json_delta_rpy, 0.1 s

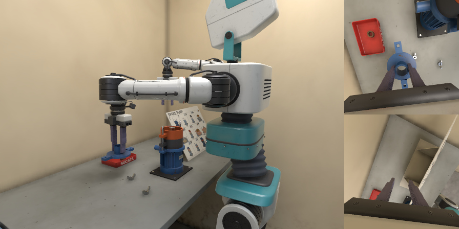R 566 -300 303, 0 0 -100, -97 -26 0, 50. L 529 175 134, 1 0 -100, -100 2 -1, 44. Base. Camera -190 880 457, 51 -84 -16, -85 -52 1

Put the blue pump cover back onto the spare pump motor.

{"left": {"position": {"x": -10.6, "y": -11.0, "z": 16.9}, "grip": 0.26}}
